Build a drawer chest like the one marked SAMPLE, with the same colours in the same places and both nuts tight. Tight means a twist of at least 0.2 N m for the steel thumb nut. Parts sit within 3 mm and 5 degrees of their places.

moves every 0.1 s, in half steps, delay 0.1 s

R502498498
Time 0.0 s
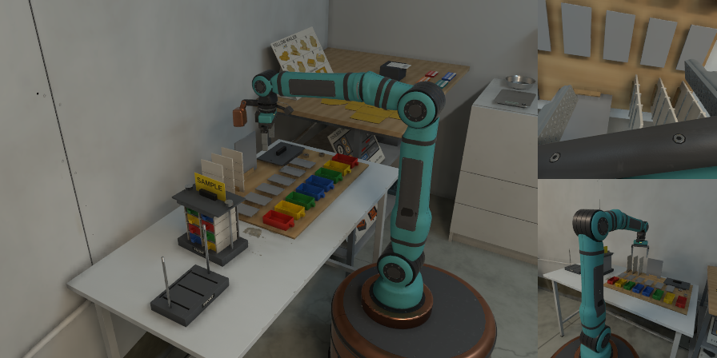C528 R496699687500600500481500402110

E490503
E465511
E431521
E401531
E383536
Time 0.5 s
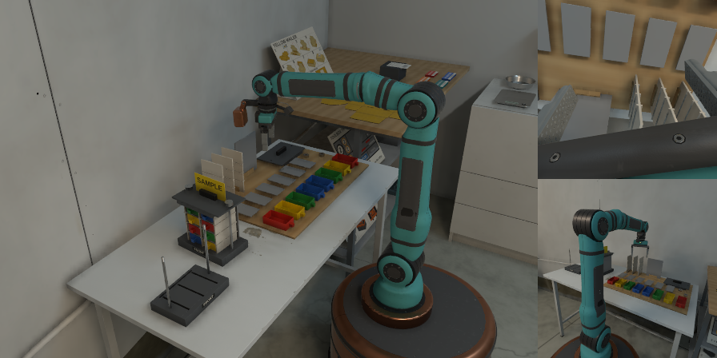C528 R496699687500600500481500402110

E385536
E405530
E440519
hold
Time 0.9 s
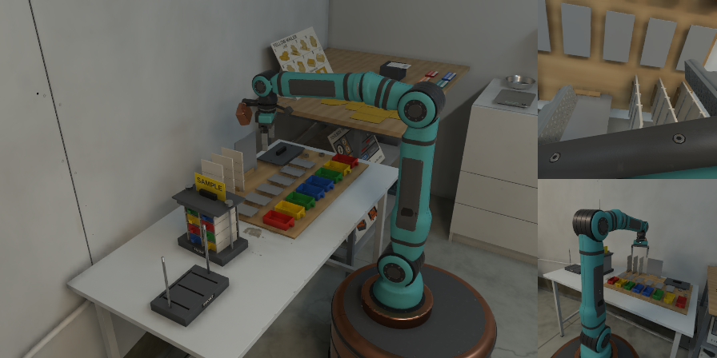C528 R496699687500600500481500402110

hold
hold
hold
hold
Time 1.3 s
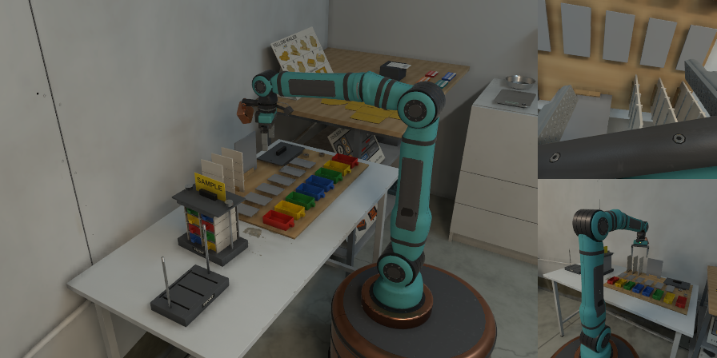C528 R496699687500600500481500402110

hold
E502500
E516496
E543489
E578480
E610472
E633467
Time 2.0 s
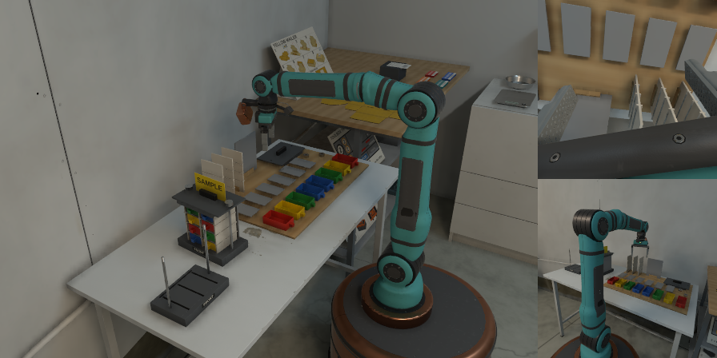C528 R496699687500600500481500402110

E643464
E640465
E623469
E594477
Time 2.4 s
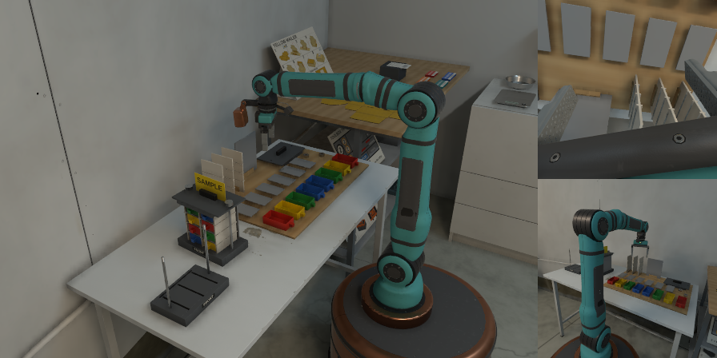C528 R496699687500600500481500402110

E558486
hold
hold
hold
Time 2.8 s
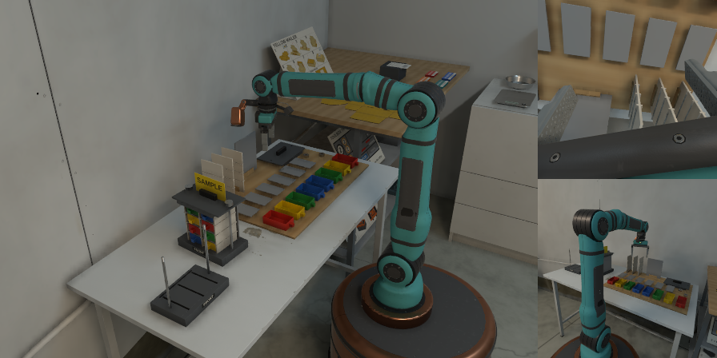C528 R496699687500600500481500402110

hold
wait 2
E498498
E481482
E452454
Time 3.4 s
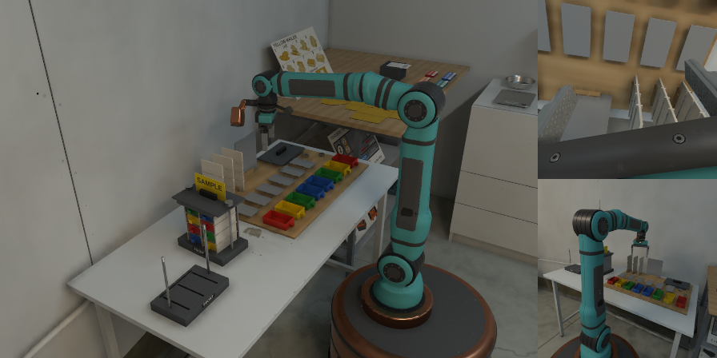C528 R496699687500600500481500402110

E420424
E401405
E402407
E425429
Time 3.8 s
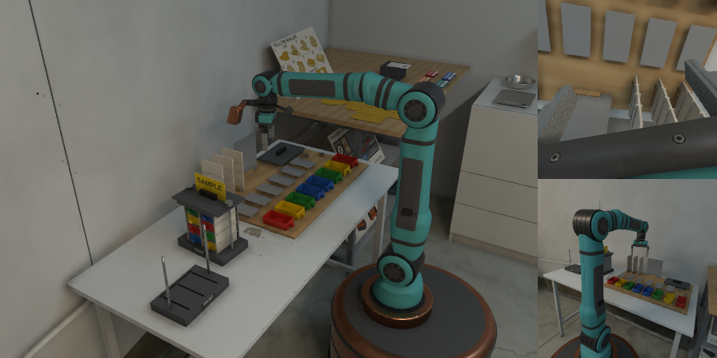C528 R496699687500600500481500402110

hold
hold
hold
hold
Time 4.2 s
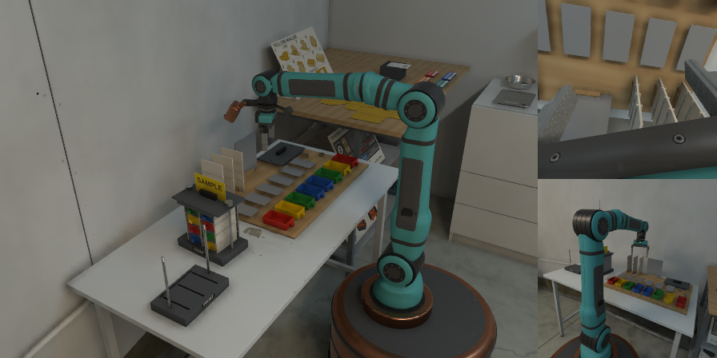C528 R496699687500600500481500402110

hold
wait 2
R503494481
R502490459
R504484424
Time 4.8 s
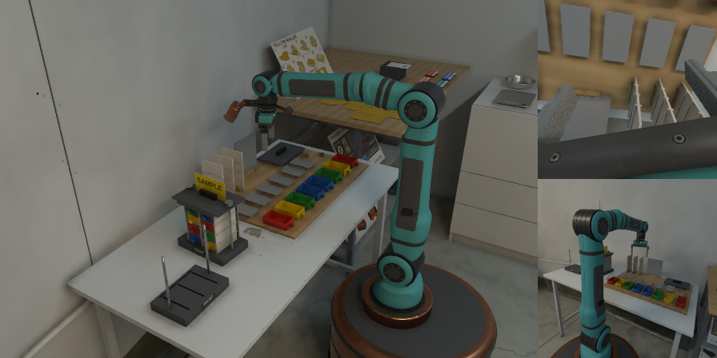C528 R496699685500600500481500402110

R504480393
R504478373
R504478361
R506476358
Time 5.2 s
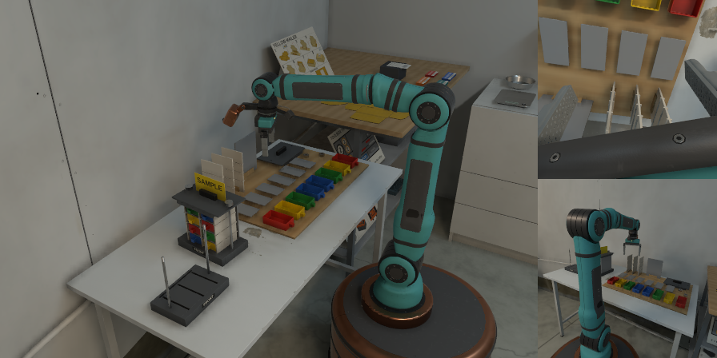C528 R496696665500600500481501402110

R505476356
R505474356
R503476357
R505476356
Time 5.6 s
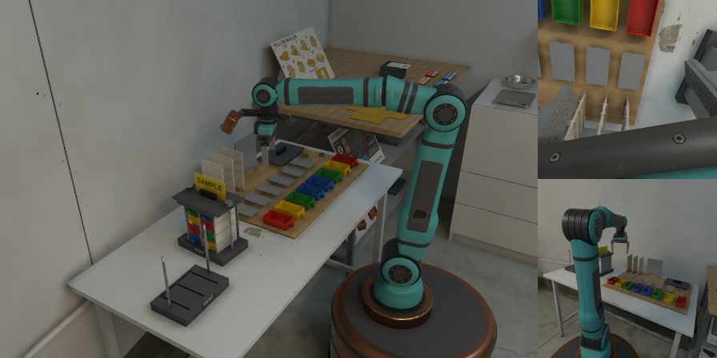C528 R497692641500600501481501402110

R505476356
R505476356
R505476356
R503476357
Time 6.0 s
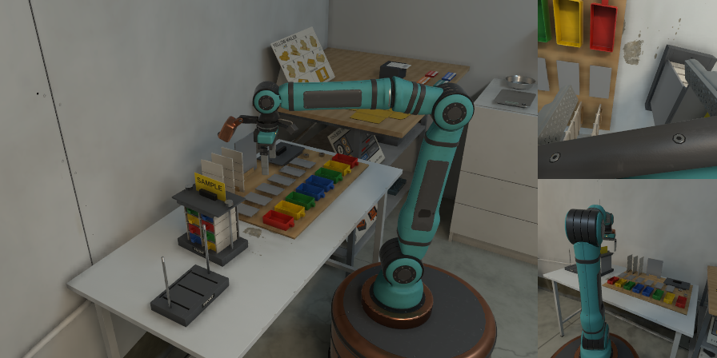C528 R497688617500600501481501402110

R503476357
R503476357
R505476356
R506476358
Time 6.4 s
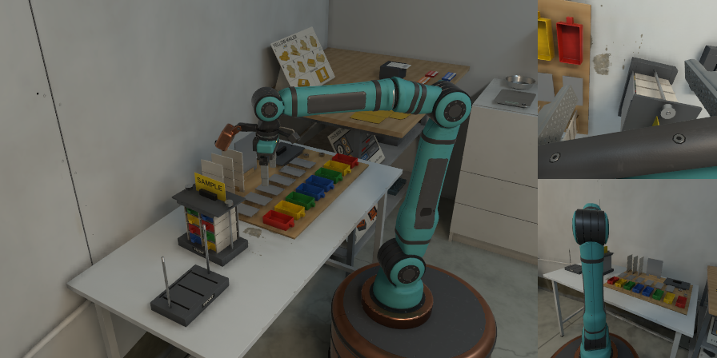C528 R498684592500600501481501402110

R506474358
R505476356
R503476357
R505476356
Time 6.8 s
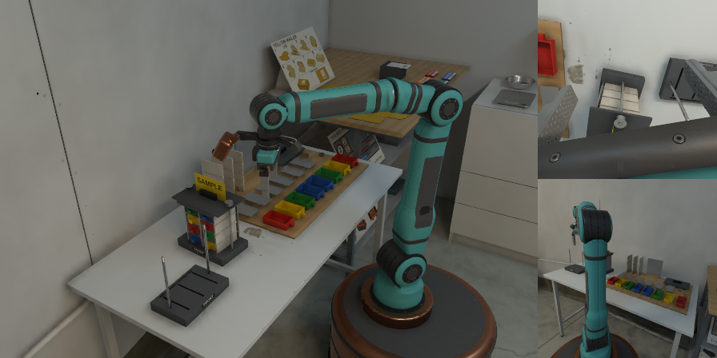C528 R498680568500600501481501402110

R503476357
R505476356
R504476359
R504476361
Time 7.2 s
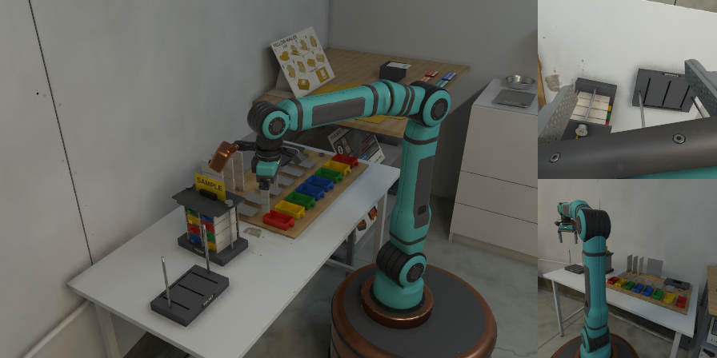C528 R499677544500600501481501402110

R503478369
R504482393
R503486422
R502490457
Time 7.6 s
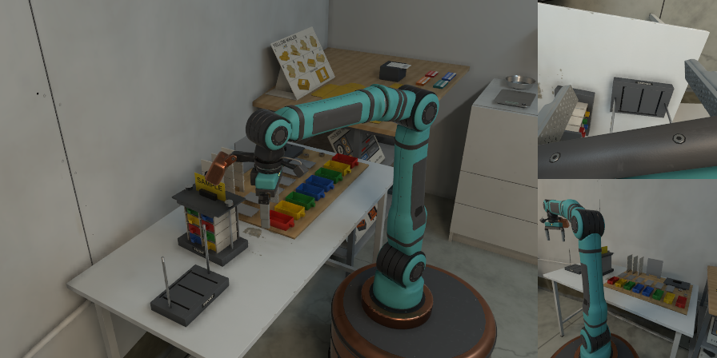C528 R499674524500600501481501402110

hold
hold
hold
hold
hold
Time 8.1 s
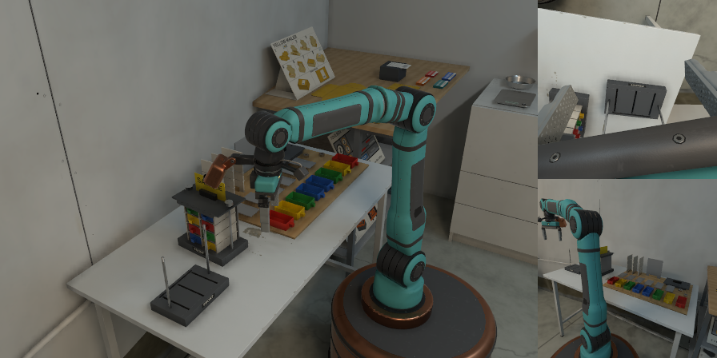C528 R499673521500600500481500402110

R504496501
R505494503
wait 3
B499501500
B494505500
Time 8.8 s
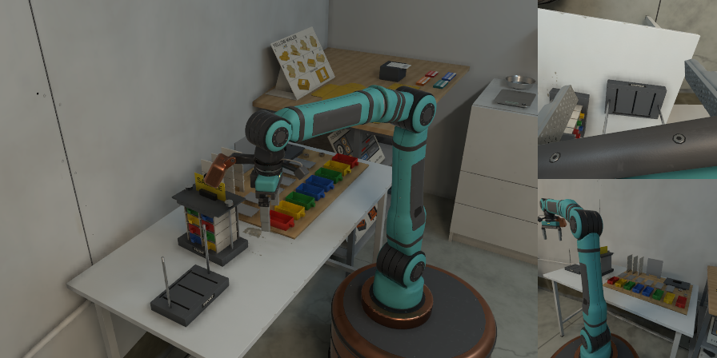C528 R499673522500600500481500402110

B484514500
B472524500
B463532500
B457537499
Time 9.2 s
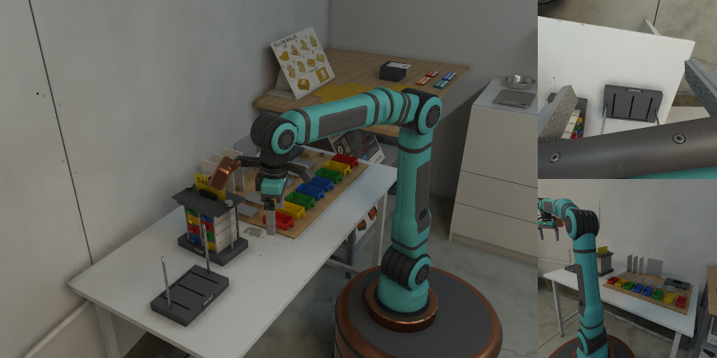C528 R506673513500600500481500402110

B454539499
B455539500
B460535500
B467529500
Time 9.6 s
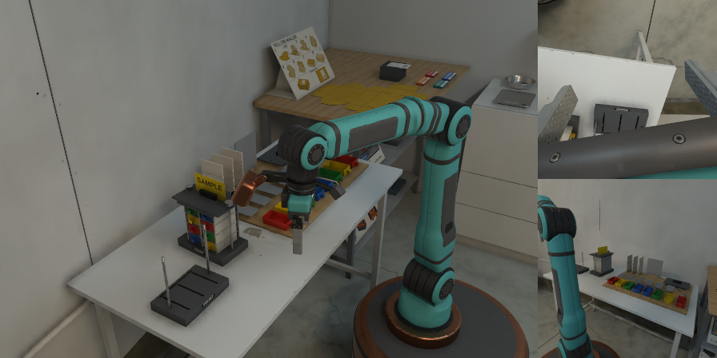C528 R521673494500600500481500402110

B477520500
B489510500
hold
hold
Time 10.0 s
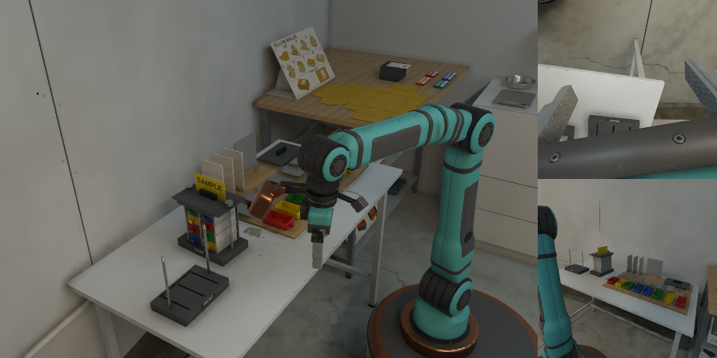C528 R528673486500600500481500402110

hold
hold
R497500517
R487504537500502502500
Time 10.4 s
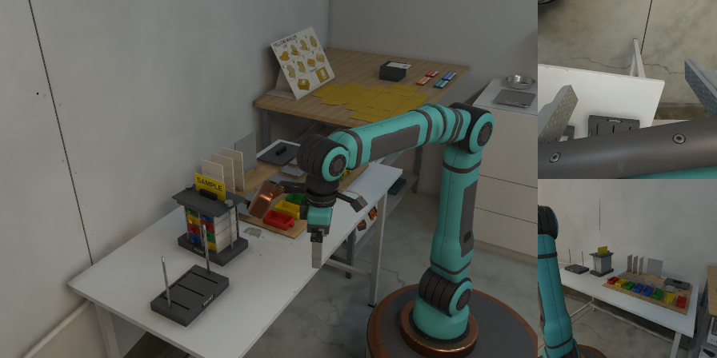C528 R527673486500600500481500402110

R470510569501504504500
R461514591501506504500
R451518612501508506500
R448520621501508506460
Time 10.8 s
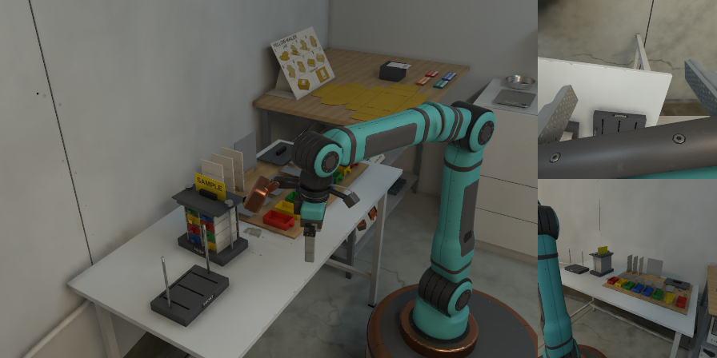C528 R522675497499600500479500402110

R446518627502508508460
R447516630501508506460
R448514630503508505460
R448514632503508505460
